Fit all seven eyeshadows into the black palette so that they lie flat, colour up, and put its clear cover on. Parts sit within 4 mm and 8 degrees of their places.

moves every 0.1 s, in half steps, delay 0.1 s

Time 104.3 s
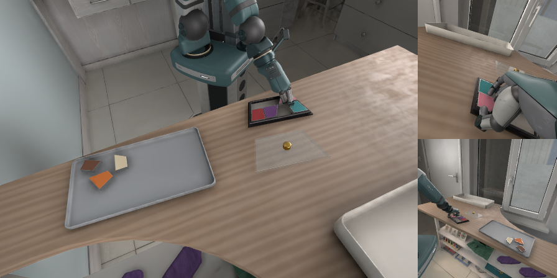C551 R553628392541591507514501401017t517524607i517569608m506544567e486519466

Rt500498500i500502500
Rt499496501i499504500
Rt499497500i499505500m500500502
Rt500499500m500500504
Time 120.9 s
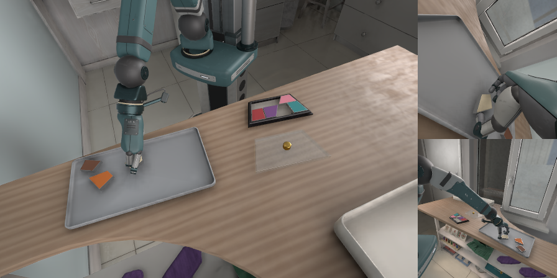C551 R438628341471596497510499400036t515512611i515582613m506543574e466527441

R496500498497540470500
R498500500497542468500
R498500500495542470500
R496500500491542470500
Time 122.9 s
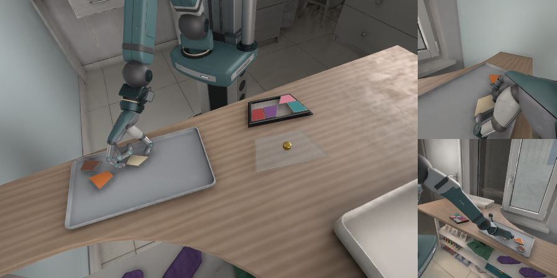C551 R439627340532581450416499445036t515512611i515582613m506543574e465526444

R500494500
hold
hold
R500500498508488510500t501505495i501495494
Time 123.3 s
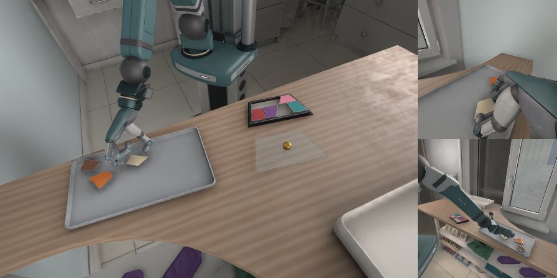C551 R439625340532582452417499444036t515512611i515582613m506543574e465525445

R500500498517476523500
R502500498523466531500t500505496i501495496
R502500498525460533500t500502499i500501500
R502500496524458535500t500503500i500497500m500500499
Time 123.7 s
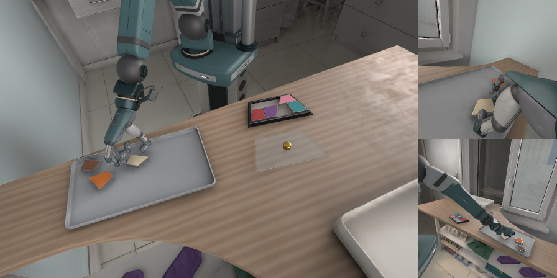C551 R439625340525591467429494430028t516517607i516577607m506543574e465525445

R502502496524456535500t500502500m499500500
R504502498525454533500i500498499m500500499
R504502498525454533500t500504499i500496499m500500498
R504500498523456529500t501500500i500499500m501500500
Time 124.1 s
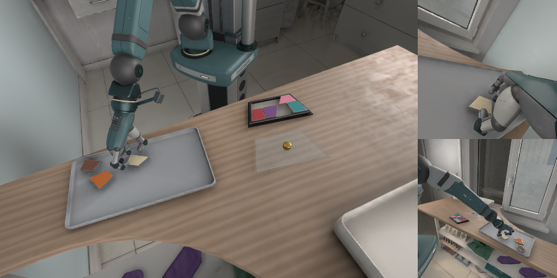C551 R439626340508599489457494410025t516519607i516575607m506543574e465526443

R502502498519460525500t500499500i500500501m500500501
R502514498511474517500
R500524498t500499500i500501500
R500520500
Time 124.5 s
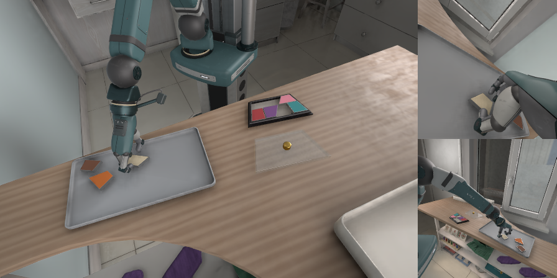C551 R438628340494600501479499402025t516519606i516574608m506543574e465527440

R500508500500500500500
hold
hold
Rt500505500i500495500
hold
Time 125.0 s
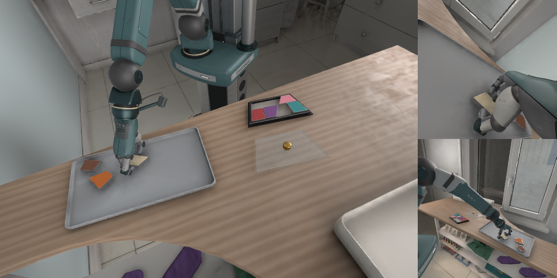C551 R438630340493600501480499402025t516519606i516574607m506543574e465528439

hold
Ri500496500
Rt500502500
Rt500499500i500499500
Ri500499499m500500497
Rt500502499i500497499
